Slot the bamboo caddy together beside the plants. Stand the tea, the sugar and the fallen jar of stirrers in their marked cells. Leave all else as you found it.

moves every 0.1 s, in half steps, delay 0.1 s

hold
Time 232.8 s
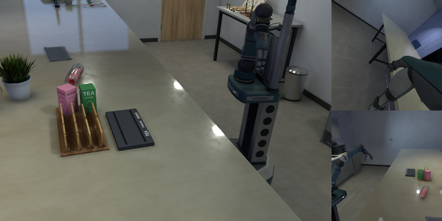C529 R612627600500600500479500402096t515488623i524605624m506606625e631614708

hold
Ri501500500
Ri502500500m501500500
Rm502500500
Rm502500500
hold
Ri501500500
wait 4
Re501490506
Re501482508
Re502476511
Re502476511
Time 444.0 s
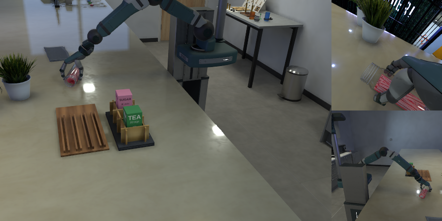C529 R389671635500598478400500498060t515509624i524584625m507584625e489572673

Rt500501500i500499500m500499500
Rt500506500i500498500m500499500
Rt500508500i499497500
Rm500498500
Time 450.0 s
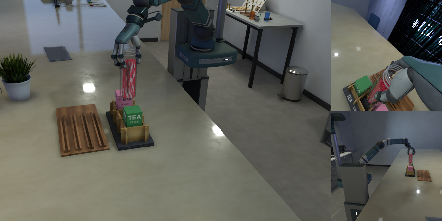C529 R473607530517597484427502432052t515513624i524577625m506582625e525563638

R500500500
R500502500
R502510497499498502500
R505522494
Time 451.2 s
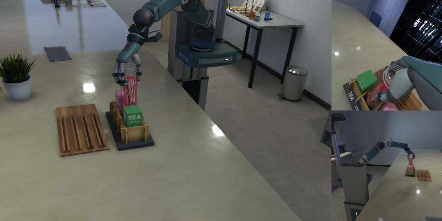C529 R473624528517597483427501431052t515513624i524577625m506582625e525564637

R500538500
R500548500
R502550501
R502542501
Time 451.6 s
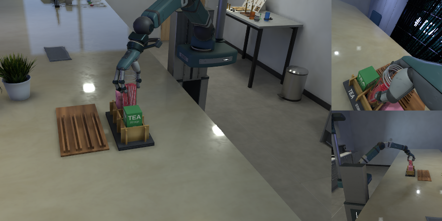C529 R473632528517597483427501431052t515513624i524577625m506582625e525565636

R500528500
R500518500
hold
hold
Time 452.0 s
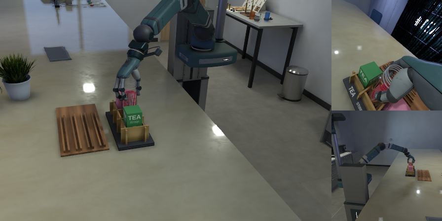C529 R473639528517597483428501431052t515513624i524577625m506582625e524567635

R499500502
hold
hold
hold
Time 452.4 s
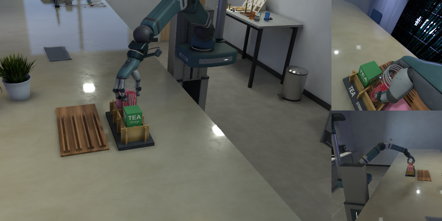C529 R473640529517597483427501431052t515513624i524577625m506582625e524567635

Rt500529494i498489499m500482496
R502498501t500526495i498490499m500484497
Rt500509499i500497499m500495499
Rt501498500i501502500m500501500
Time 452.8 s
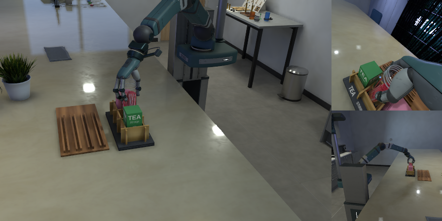C529 R473639529517597483427501431051t514514624i523576625m506582626e524567635

Rt501496500i501504500m500503500
Rt501495500i500505500m500505500
Rt500489500i500514500m500512500
Rt500491500i499512500m500510500
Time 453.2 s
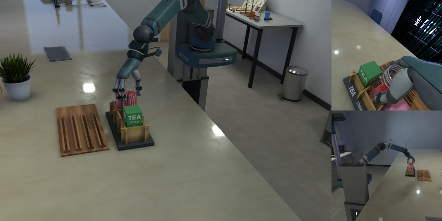C529 R473639529517597483427501431060t515509624i524581625m506587626e524567635

Rt500494500m500504500
Rt500499500m500498500
hold
R500496500
R500478500
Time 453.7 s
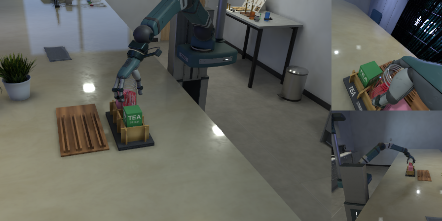C529 R473639529517597483427501431075t515502624i524592625m506592626e524567635

R500454500
R500428500
R500412503
R508406516
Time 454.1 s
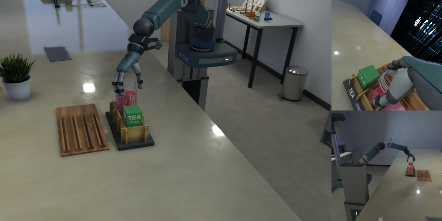C529 R473631529517597483427501431075t515502624i524592625m506592626e525565636

R518412533t500495500i500505500m500505499
R530428554t500493500i500508500m500508499
R540446571m500507500
R544456576i500503500
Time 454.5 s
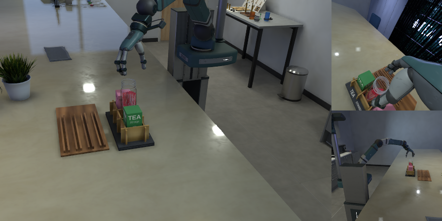C529 R477613535517597483427500431083t515498624i524596625m506596625e529555644

R540462574t500499500
R532468558
R524478542
R514490522
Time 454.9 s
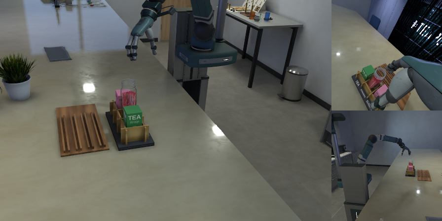C529 R485604550517597483427500431090t515495624i524599625m506600625e537543658

hold
R500500500
hold
hold
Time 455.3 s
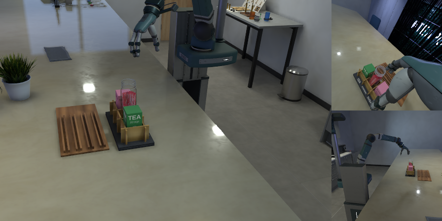C529 R487603553517597483427501431090t515495624i524599625m506600626e539541661

hold
hold
hold
hold
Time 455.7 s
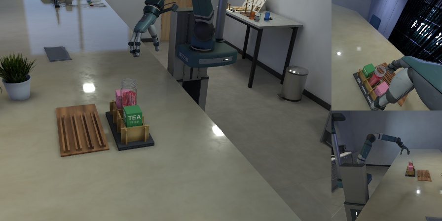C529 R487603553517597483427501431090t515495624i524599625m506600626e539541661

hold
hold
hold
hold
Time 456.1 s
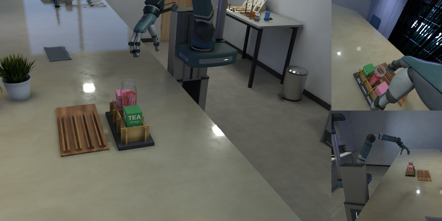C529 R487603553517597483427501431090t515495624i524599625m506600626e539541661

done
